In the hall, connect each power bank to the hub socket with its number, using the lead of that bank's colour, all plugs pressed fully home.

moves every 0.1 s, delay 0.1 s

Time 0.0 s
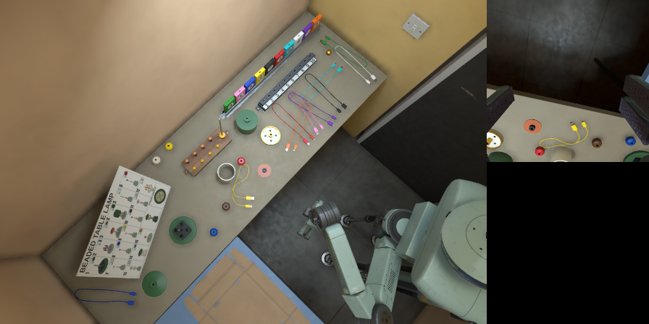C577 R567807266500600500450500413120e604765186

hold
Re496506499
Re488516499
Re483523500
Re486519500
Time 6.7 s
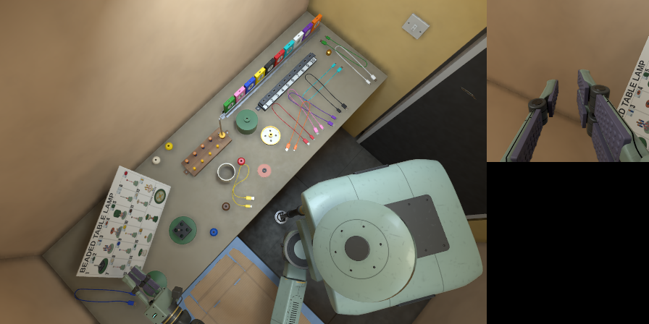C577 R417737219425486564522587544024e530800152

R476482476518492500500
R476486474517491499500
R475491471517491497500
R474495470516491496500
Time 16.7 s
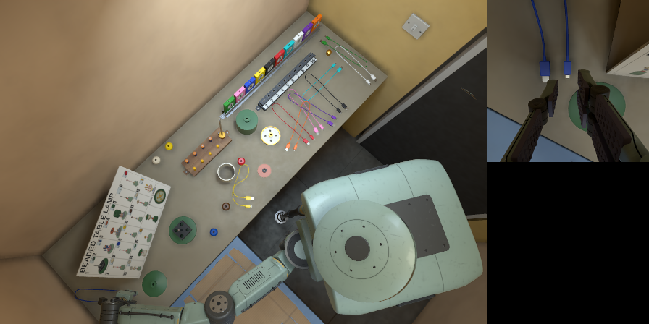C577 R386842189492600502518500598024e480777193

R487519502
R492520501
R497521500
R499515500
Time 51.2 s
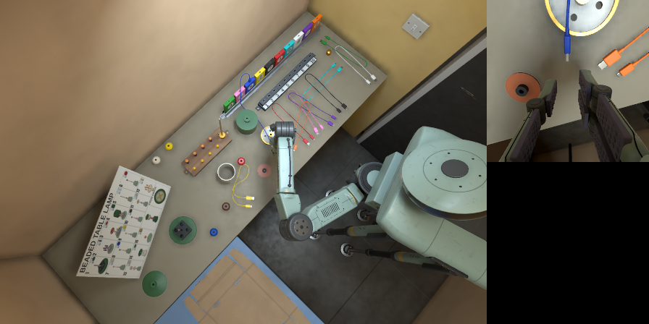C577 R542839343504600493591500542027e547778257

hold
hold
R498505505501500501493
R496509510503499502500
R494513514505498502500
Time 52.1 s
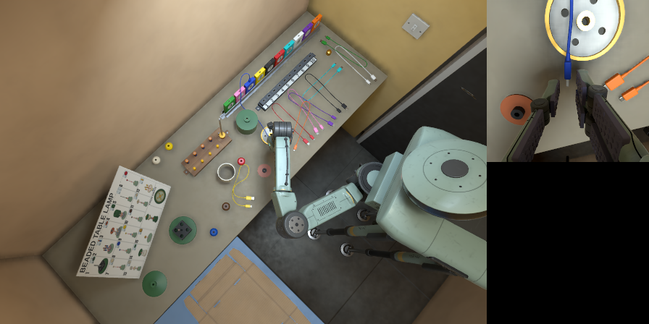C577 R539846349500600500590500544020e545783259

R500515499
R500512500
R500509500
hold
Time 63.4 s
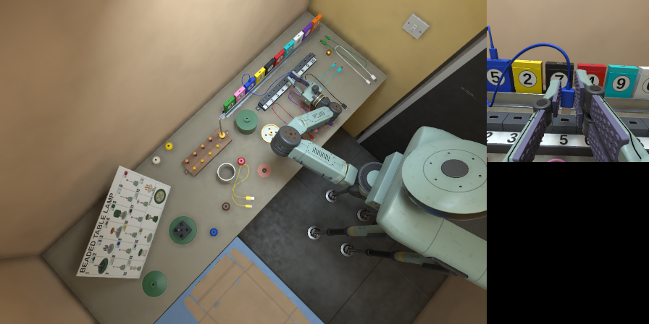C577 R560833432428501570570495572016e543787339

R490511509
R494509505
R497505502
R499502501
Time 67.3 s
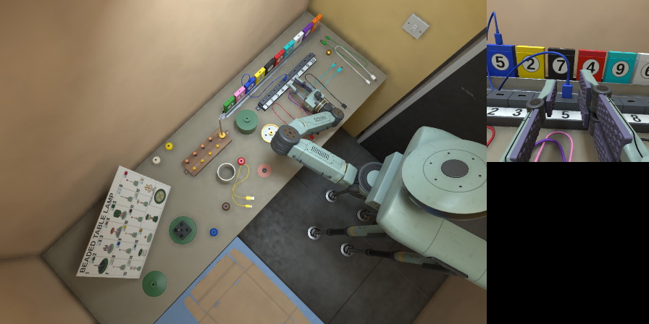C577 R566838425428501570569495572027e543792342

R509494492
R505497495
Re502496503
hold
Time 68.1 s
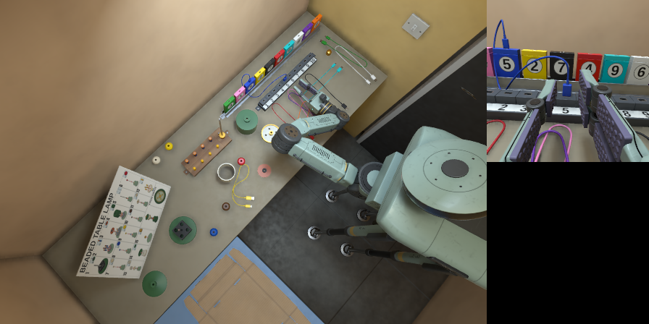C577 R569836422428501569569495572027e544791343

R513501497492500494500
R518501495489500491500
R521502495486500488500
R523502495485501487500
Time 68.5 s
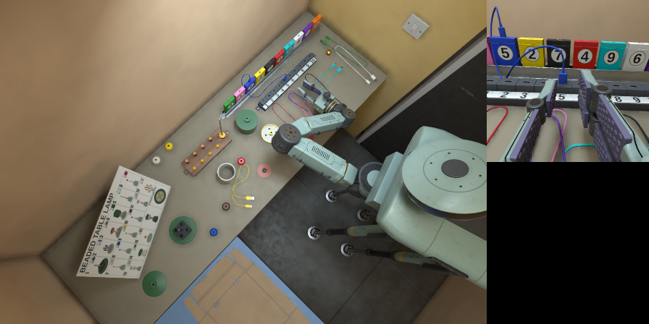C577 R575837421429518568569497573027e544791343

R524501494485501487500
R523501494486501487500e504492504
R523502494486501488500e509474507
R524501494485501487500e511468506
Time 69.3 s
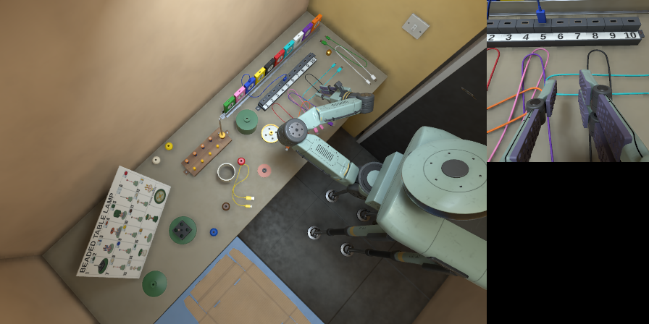C577 R598838415450572548571502571027e548781346

R524502493485501486500e502507506
R523501494486501487500e504496505
R524501494486502487500e505493505
R525501493486502487500e504502507
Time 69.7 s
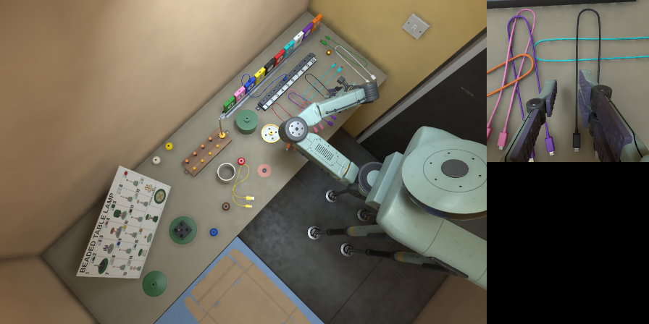C577 R608838412467589531573503568027e550780349

R524501493486501486500e503512509
R523501494486501486500e503514510
R524501494486502486500
R525500493486502486500
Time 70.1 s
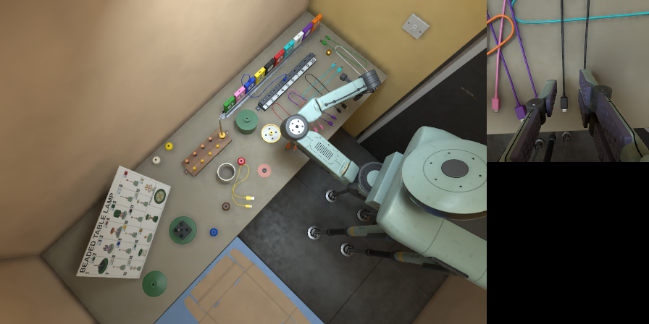C577 R619839409487599511575502566027e551786353

R524500493487502487500
R519501495490501489500
R514501496492501492500
R507500498
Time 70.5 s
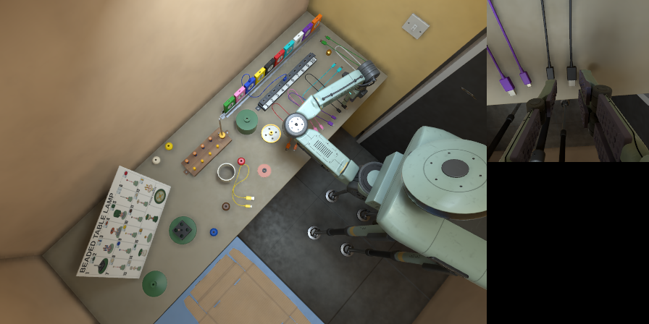C577 R628839407504600495577500564027e553792357

R502500499499500499500
R500500500
hold
hold
hold
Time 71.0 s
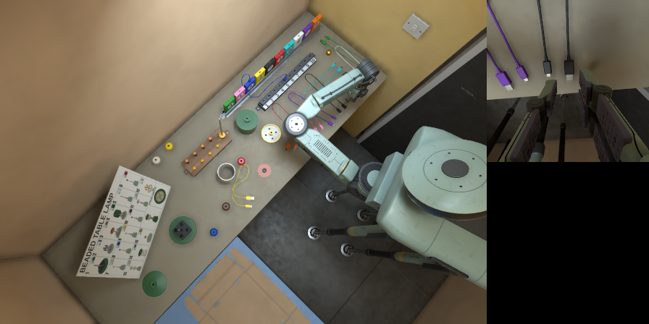C577 R628839407505600494577500564027e553793358

R495517506500497500500e498505498
R491533512500495500500
R493533509500496500500
R497523503
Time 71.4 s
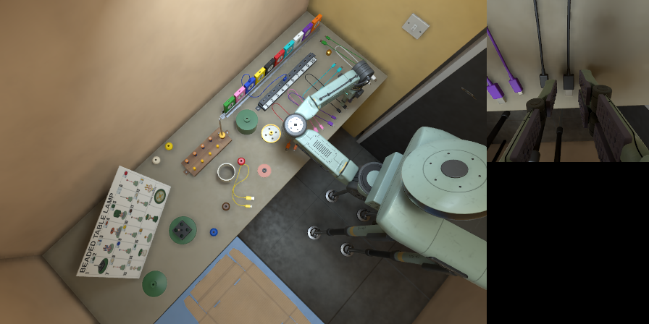C577 R626849410505600494573501568027e553798357

R500514500
R500508500
hold
hold
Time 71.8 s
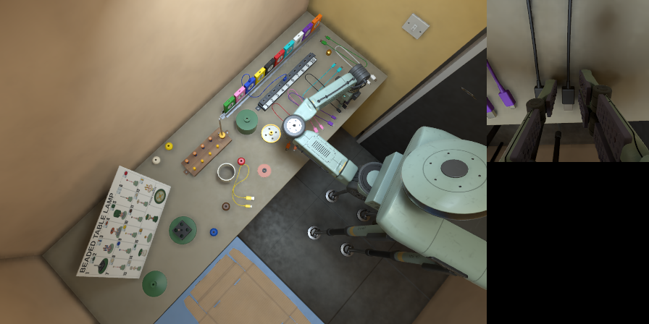C577 R626854410505600494573501568027e552800357

R500500500500500500489
hold
hold
hold
hold
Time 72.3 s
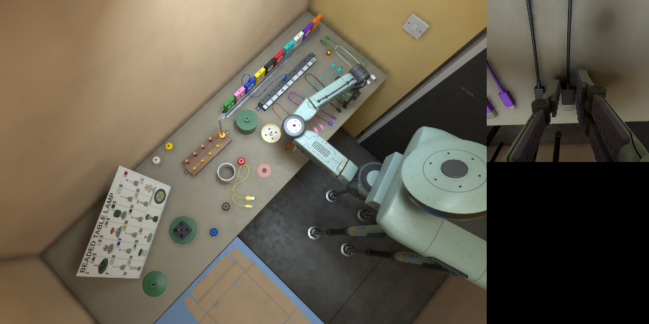C577 R626854410505600494573501568017e552800357

R500504500
R500507500
R500508500
R500508500500500500491
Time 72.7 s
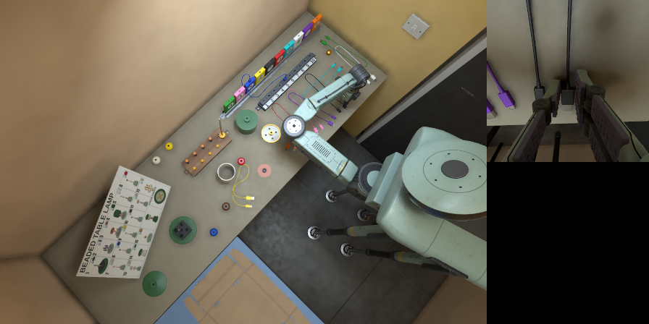C577 R626854410505600494573500568017e552801357

R500505500500500500491
R500502500500500500491
hold
hold
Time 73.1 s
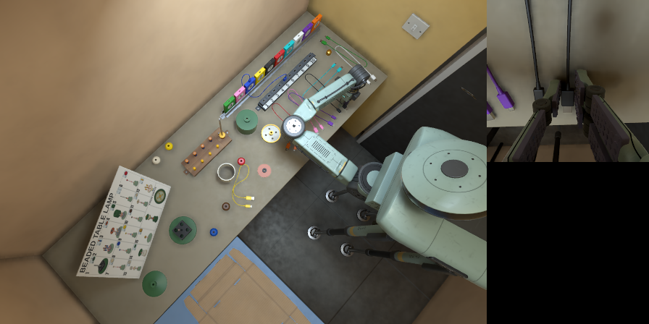C577 R626854410505600494573500568016e552801357

hold
hold
R500493500e499493499
R500482500e501486500
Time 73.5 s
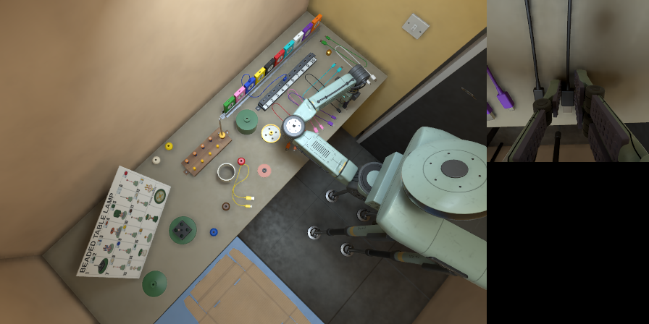C577 R626853410505600494573500568016e552800357

R500472500
R499469501501500501500
R491476505505499506500
R483487510510499511500
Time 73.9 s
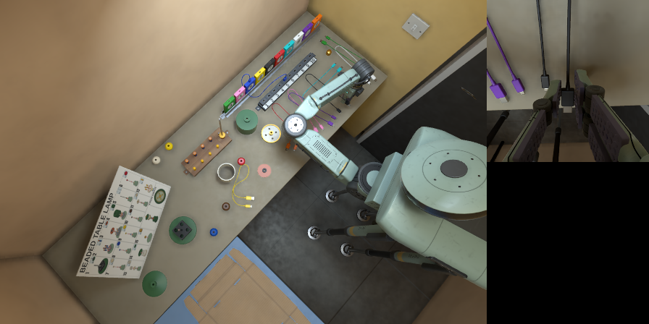C577 R624842411501600498573501569016e553792357

R479492512513500513500
R479492512513500513500e499478493
R479491512513499513500
R479491512513499513500
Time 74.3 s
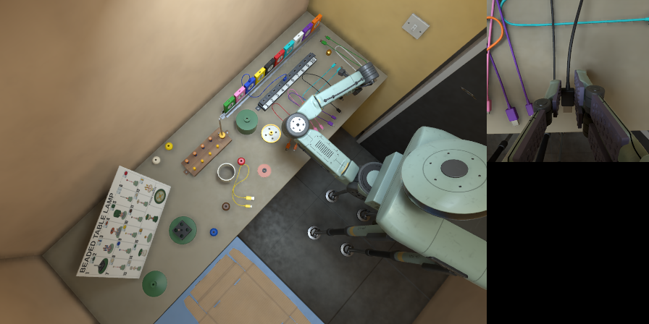C577 R615838416482597517572501569016e552784354

R479492512513500513500
R479491512513500514500
R479490512513499514500
R479491512513499513500
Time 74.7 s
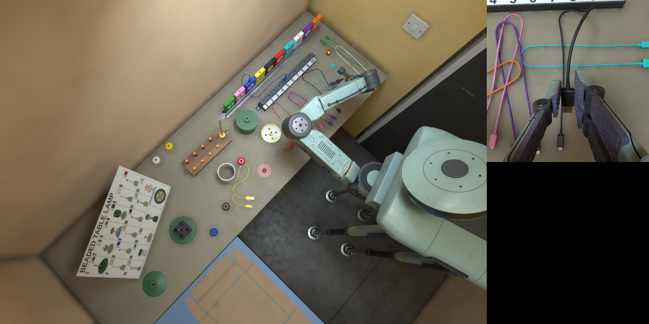C577 R605834422463586535571502570016e552777351

R479492512513500513500
R479492512513500513500e502486495
R480491512514500513500
R480492512514500513500
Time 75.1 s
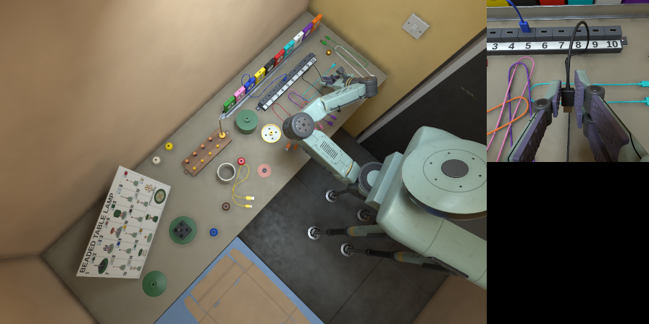C577 R597830427449570549571502571016e553773349

R480493512513500513500
R479494513513499513500
R480496514513499513500
R480499514513500513500
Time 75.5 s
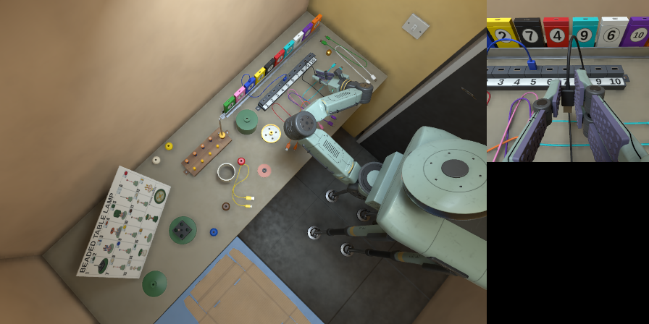C577 R587827433435545562570501572016e554770350

R481502514514500513500
R482505515514500513500
R484509515513500513500
R485511514512500512500
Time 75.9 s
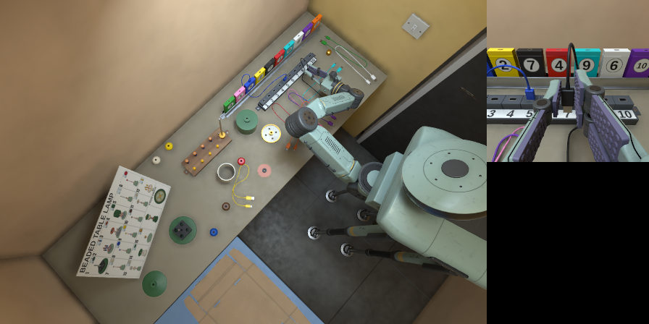C577 R579830440429518568569500572016e556774355

R486511514508500507500e505510511
R486512514
R487512513
R487513512
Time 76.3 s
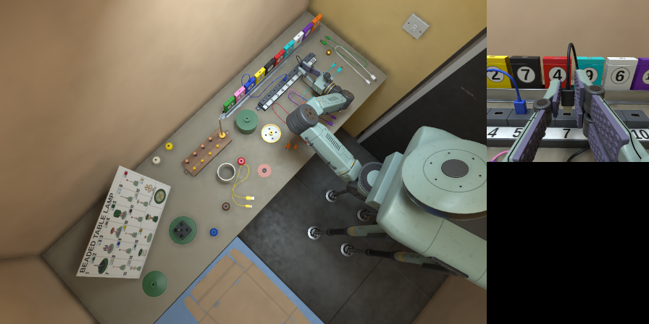C577 R572835446428508569569499572016e557779358

R490511509
R494509505
R497505502
hold
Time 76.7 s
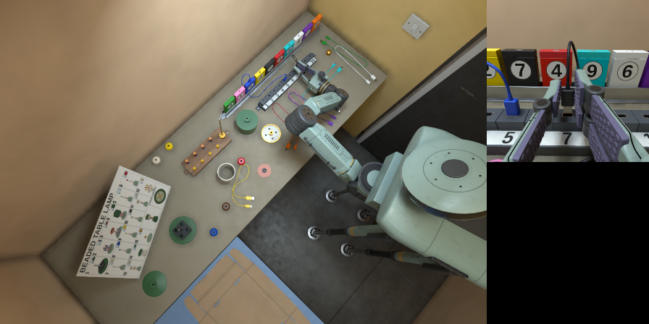C577 R569839449428508569569499572016e557781359

R500500500
hold
hold
hold
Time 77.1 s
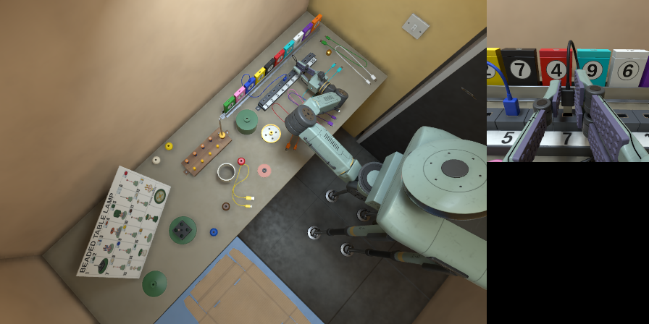C577 R569839449428508569569499572016e557781359

hold
hold
hold
R500501500500500501500
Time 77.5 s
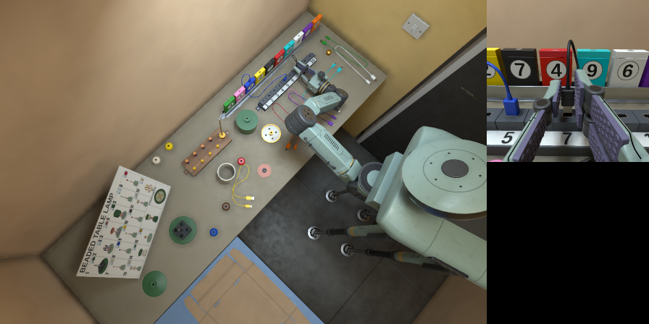C577 R569839449428508569569499572016e557781359

R501502500
R501504500
R500506500
R499505500
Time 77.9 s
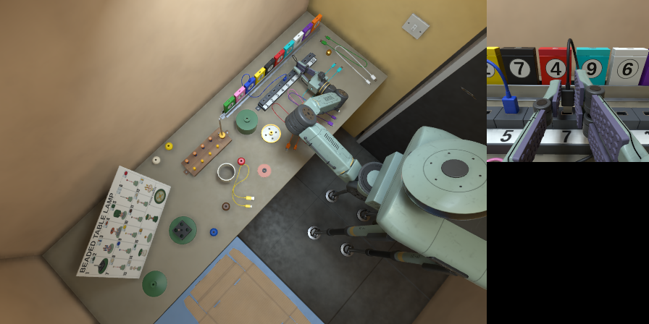C577 R570840449428508569569500572016e557783359

R499504500
R499507500499501500500
R499510500499501499500
R499513500
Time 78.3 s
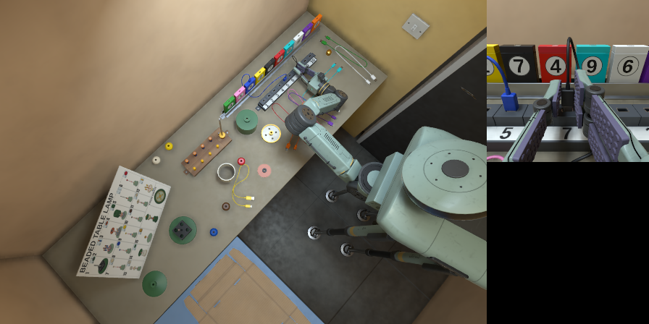C577 R570841448429507570570500571016e557784359

R499515501498500498500
R499518501
R499520501496500497500
R499520501
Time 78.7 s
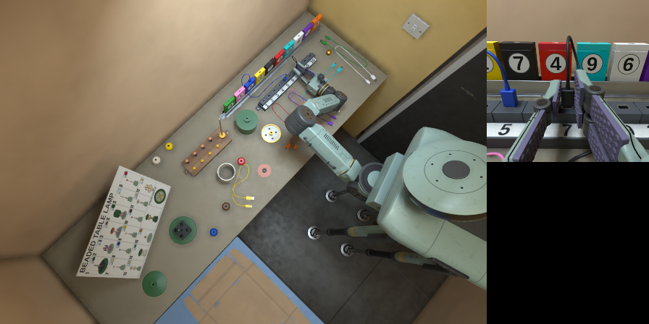C577 R570843448428507569570499572016e557786360

hold
hold
R499508501497500499500e501496500
R499501501498500499500
R499499501
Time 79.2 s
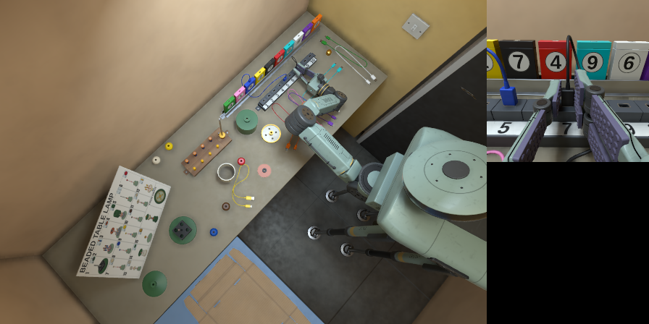C577 R570843448428507569570499572016e557784360

R499499501499500500500
hold
hold
R500499500500500501511
hold
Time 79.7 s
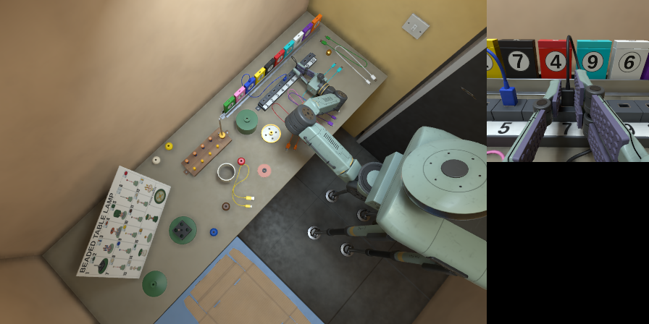C577 R570843449428508569570500572016e557784360

hold
hold
hold
hold
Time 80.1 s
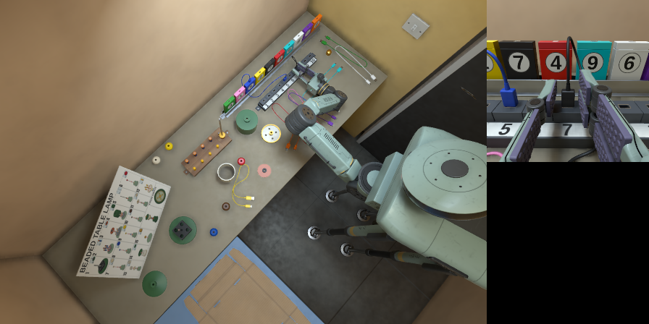C577 R570843449428508569569500572027e557784360

R505499495
R514496486
R519492482497500497497
R518488483491500492500
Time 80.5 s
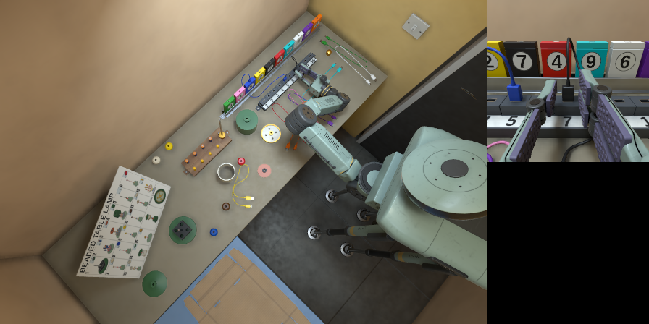C577 R575841444429510569570500572027e557782359

R517487483487500488500
R518489483486500487500e494480484
R519493483486500487500e495484486
R520495482486500487500e494489487
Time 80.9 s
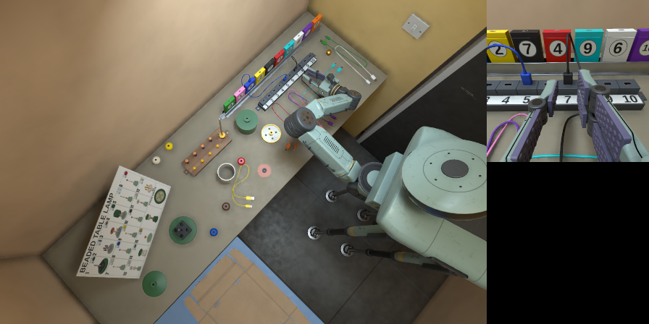C577 R583836436433537565570502571024e555775353

R521498481486501486500e494494488
R521500481486500486500e494496490
R520502481486500487500
R521502481486500487500
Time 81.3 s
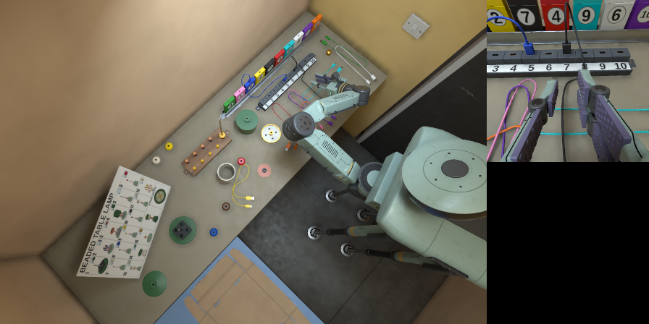C577 R592836427444562555571502570024e552773348

R521502481486500487500
R521503482486500487500
R520504482487501487500
R521504481486501486500
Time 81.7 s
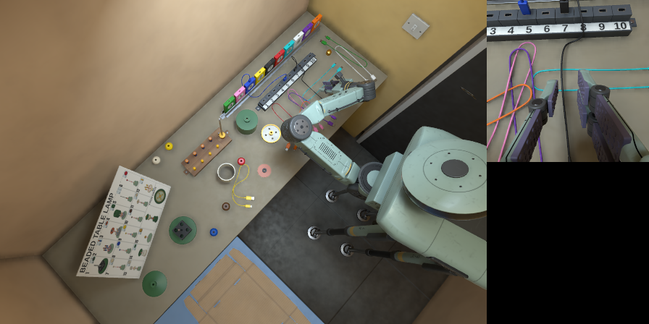C577 R601837419459582540572503569024e550776347

R521504481486500486500
R521504482486500487500e498509502
R522504481486501487500
R521503481487501487500
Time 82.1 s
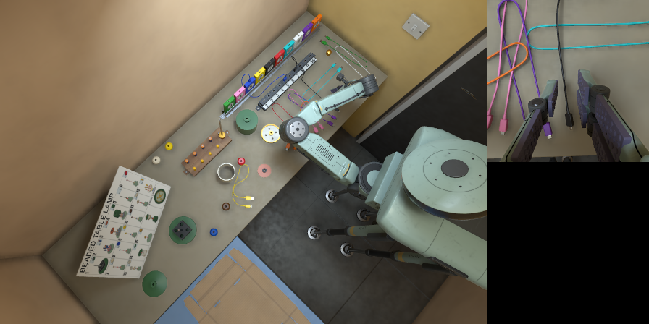C577 R611838410477595522574502568024e549780348

R521503481487500486500
R522503481486500486500
R519503483488501488500
R514503487491501491500e499511502
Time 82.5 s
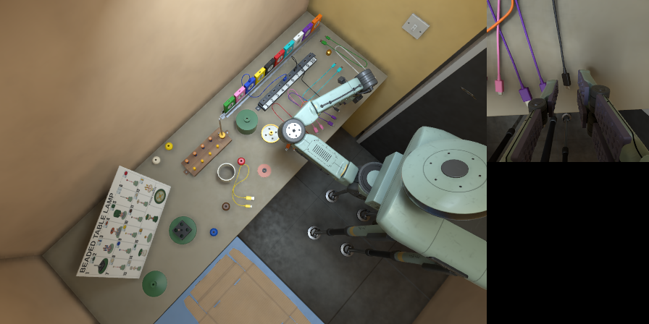C577 R619839403495600505574501567024e548786349

R508502492494500494500e500505501
R504501497
hold
hold
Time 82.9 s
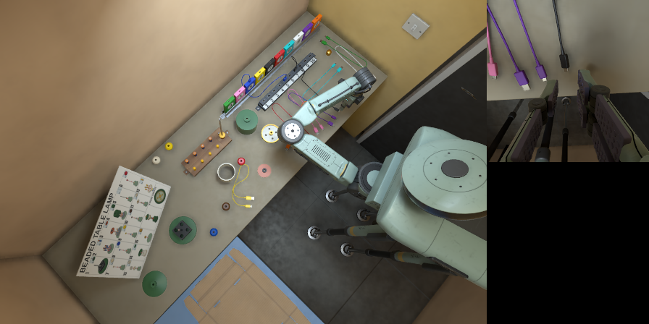C577 R622840400502600498575500566024e548789350

hold
R494505501505497496492
R488510502511493492500
R485511502513491490500
R486511502513491489500
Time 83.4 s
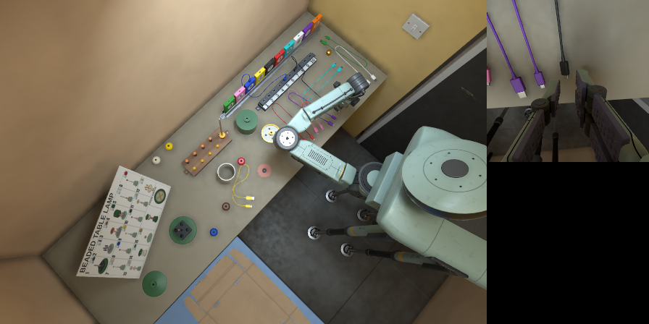C577 R618843401511599511568484572016e541796339

R487511502513492490500
R488511502512493491500e487525460
R494515504507495494500
R501517505
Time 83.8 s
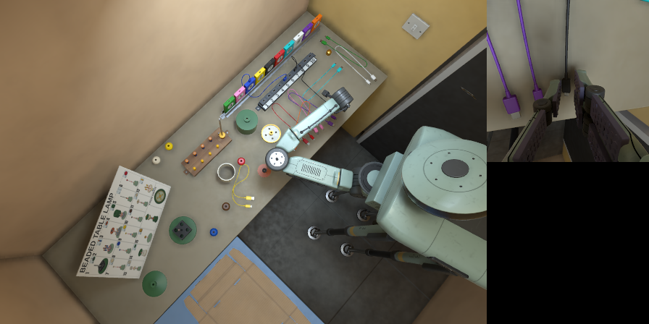C577 R614847402521594528558465574016e536806325

R503514504500500500500
R502508502
R500505500
R499504499
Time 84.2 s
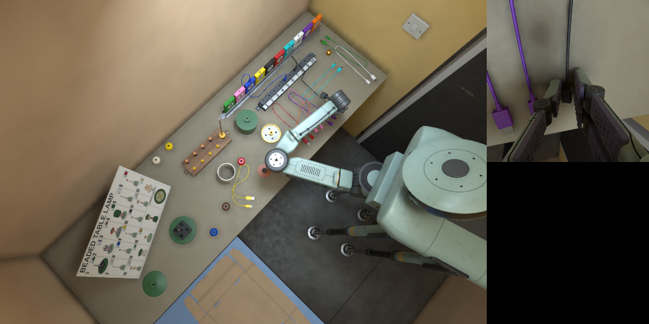C577 R615853403522593528557464574016e536810325

R499503499
R501502501500500500496
hold
R502501502499500501500
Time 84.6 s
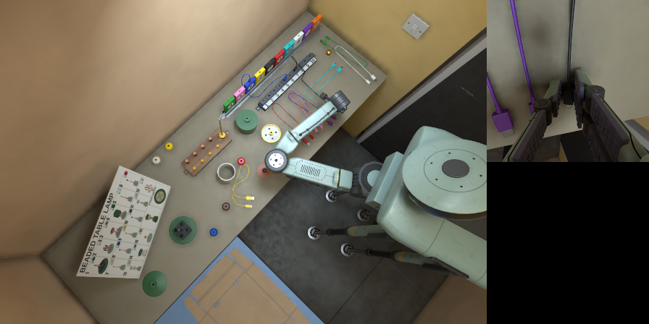C577 R615854403522593528557464574014e536810324

R501501502495500504500
R502501503490500508500
R502501503487500510500
R502501503487500510500
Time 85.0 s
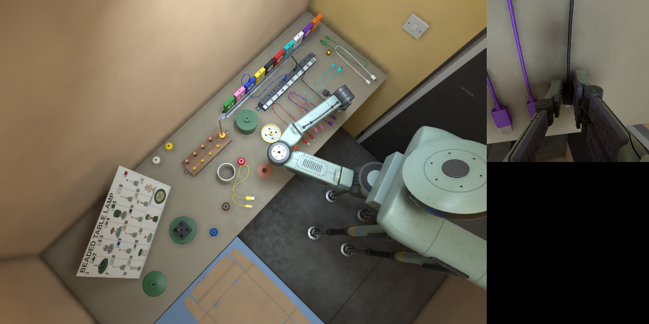C577 R615854404512598516560480578013e540804336

R502501502487500510500
R502501502488500509500e518480531
R502504503493500506500
R502507503
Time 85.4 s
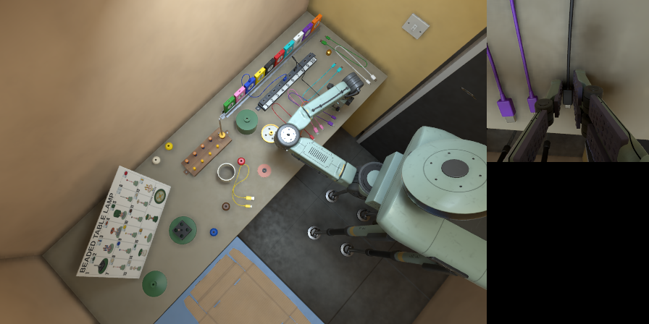C577 R616854405500600499561501579013e546796348

R502507503
R502505503501500499493
R502504503501500499494
R502502503501500499494
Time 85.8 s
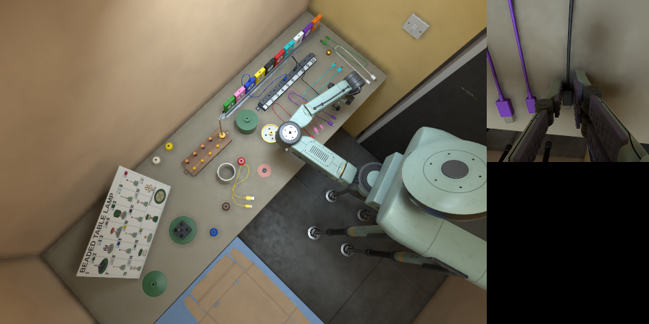C577 R616855405499600499561501579013e547796349

R502502503
hold
hold
hold
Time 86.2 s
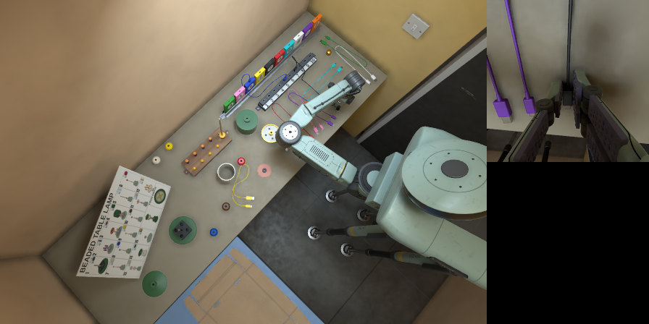C577 R617855406499600499561501579012e547797349

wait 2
R501493501
R501483501
R500472500
R498468500501500501500
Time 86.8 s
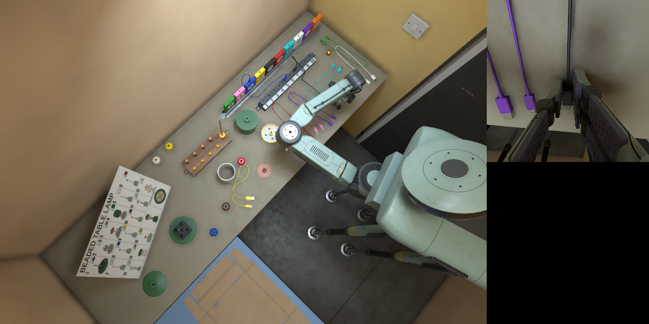C577 R617850406500600500561500579012e547794349

R487472504505501506500e499479494
R474479509510501511500e497476488
R469482511512501513500e496477485
R469482510512501514500e495481484
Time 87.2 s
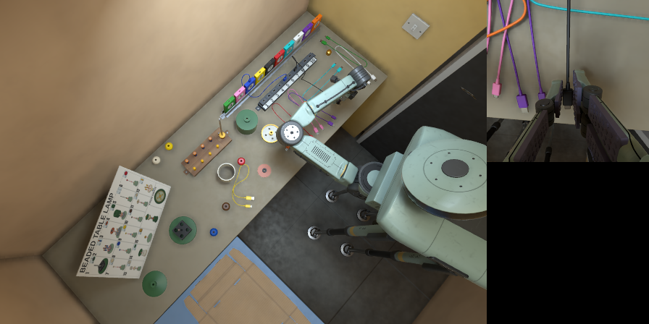C577 R609838409489599510562498578012e546785345

R468481510513501514500e496481483
R468482511513501514500e496482482
R469482511513501514500e497482482
R469482510513501514500
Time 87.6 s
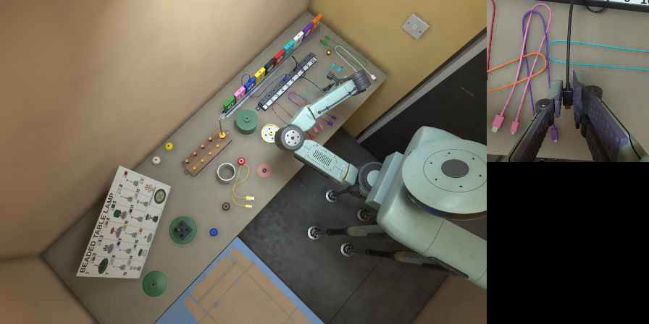C577 R595830413470591529564497577012e544777337

R468481510512502514500
R468481510512501514500
R469482510512501514500
R469482510513501515500
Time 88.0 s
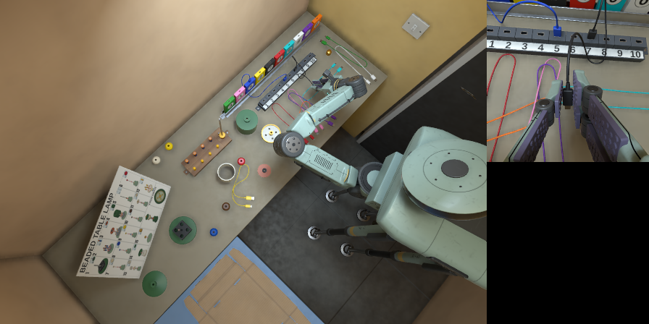C577 R581822418453575546566496575012e543772329

R469482511513501515500e494504487
R469483512512501514500e492511489
R468487514512500514500
R468490516513501515500
